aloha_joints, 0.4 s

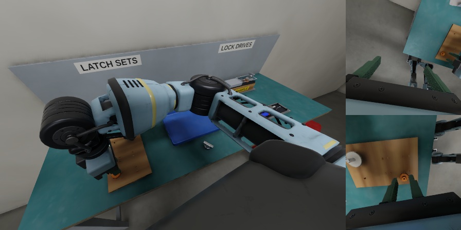R joints 116 4 -82 100 -94 99 0, 408 58 66, 1 -1 -100, -100 -9 -1, 29. L joints 19 128 33 112 130 -90 37, 403 338 274, 0 0 -100, 0 -100 0, 110. Torso joints 346. Base. Head -28 46. Camera 206 -37 428, 62 -32 -72, -46 -89 0
[0.333, 2.226, 0.573, 1.961, 2.268, -1.569, 0.652, 1.00, 2.022, 0.069, -1.429, 1.752, -1.646, 1.732, 0.008, 0.26, 0.346, 0.000, 0.000, 0.000, -0.482, 0.798]

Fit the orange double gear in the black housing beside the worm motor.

[0.333, 2.225, 0.573, 1.961, 2.269, -1.569, 0.652, 1.00, 2.017, 0.029, -1.440, 1.709, -1.661, 1.720, 0.001, 0.26, 0.346, 0.000, 0.000, 0.000, -0.482, 0.798]
